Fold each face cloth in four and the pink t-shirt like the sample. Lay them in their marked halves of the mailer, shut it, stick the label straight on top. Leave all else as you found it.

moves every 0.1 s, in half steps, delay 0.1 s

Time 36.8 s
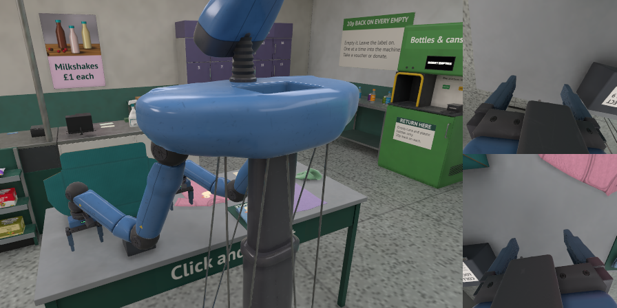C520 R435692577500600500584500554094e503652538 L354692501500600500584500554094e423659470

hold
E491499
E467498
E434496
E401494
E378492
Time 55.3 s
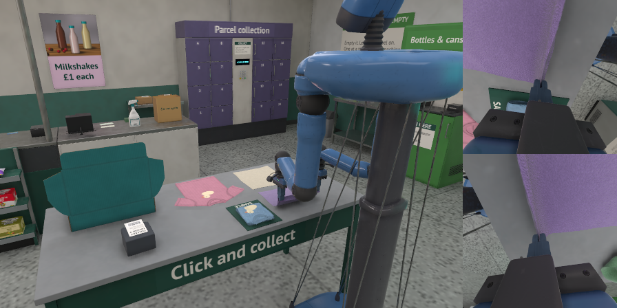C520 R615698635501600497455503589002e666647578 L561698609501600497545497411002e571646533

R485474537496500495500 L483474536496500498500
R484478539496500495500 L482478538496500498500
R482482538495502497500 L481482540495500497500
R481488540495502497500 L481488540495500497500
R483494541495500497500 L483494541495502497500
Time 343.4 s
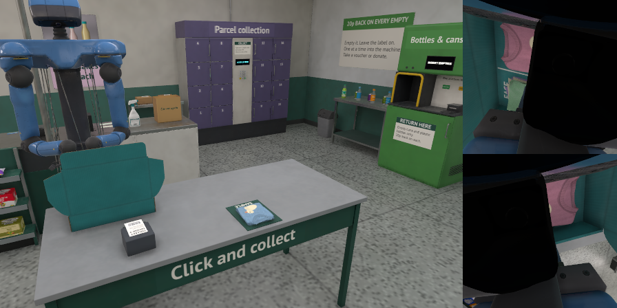C520 R298683599509598485545482412022e223633646 L323683612506598484455517588022e328633700

R500484491501502494503 L517486502496498503503
R498468483501504489505 L537470506492494507505
R497456476503506486500 L556458509490492511500
R498448470504508484508 L568450508489492512508
R496446464502510483500 L573448506487492511500
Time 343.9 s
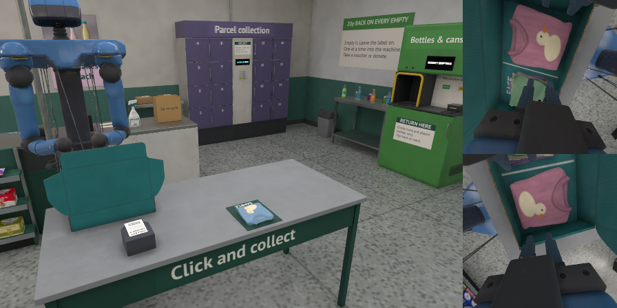C520 R298675595518597486540480410030e223633647 L332676613501598478450520584030e325633704

R497448462503510481503 L574450505487490511503
R495452461503510481500 L573452502487490511500
R496452460502508483503 L574452500487492511503
R497454458503508481500 L576454501489492512500
R495456457505510482503 L579458500489490512503
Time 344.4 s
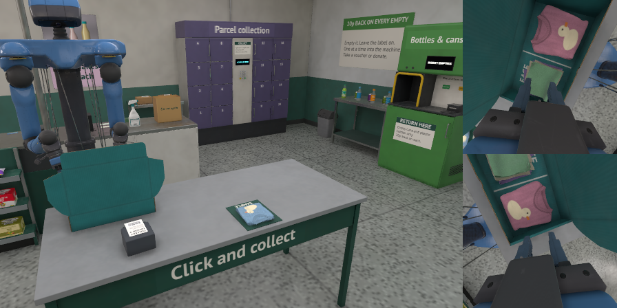C520 R297661584533593487528477407036e226633647 L353662614491594466441523577036e322633699

R493460456504510484500 L578460497487490511500
R496462455502508483503 L578462497487492511500
R494464454503508481500 L580462498487492511500
R493464452502510483500 L581464497489490512505
R494466450502510483500 L580466494489490512500
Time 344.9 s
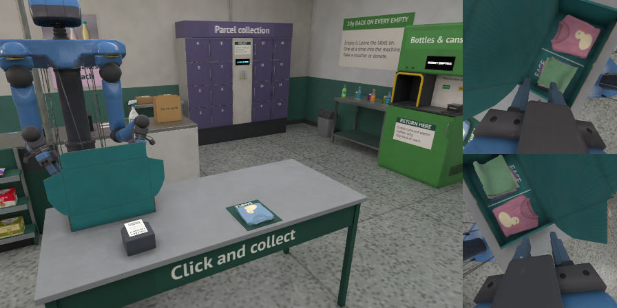C520 R295651573547587487517476404042e230634643 L373652613484588455433524570039e328634689

R493468447502508483505 L581468492487492511500
R492470446502508483500 L583470491487492511500
R493472444504508484500 L584470489487490511505
R492474442502508483500 L585470488487490511500
R492476442502510483503 L583474487489492512500
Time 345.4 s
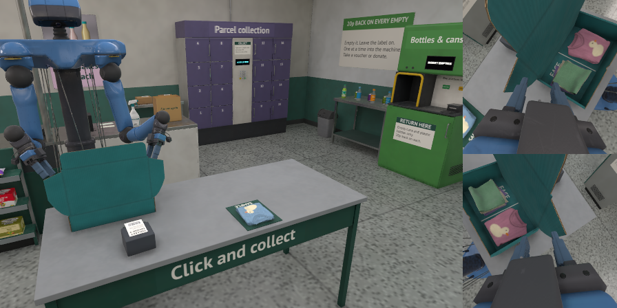C520 R293642556560578485504477403047e234633631 L398642611478578442423523560049e349630679

R494482454502508488500 L566480489491492509500
R495488470502504492500 L544486493493494505500
R497492485500502496500 L521492498
hold
L497500501500500500500
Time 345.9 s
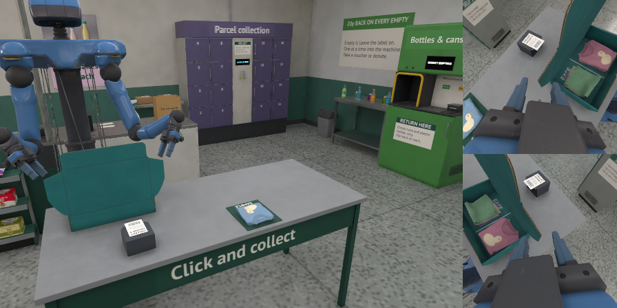C520 R292638547566573483498479402050e235632626 L411638609476573436419521555049e358627677

hold
hold
hold
R512512499504500502497 L496510491504500502500
R522522496507500504500 L490522479507500504497
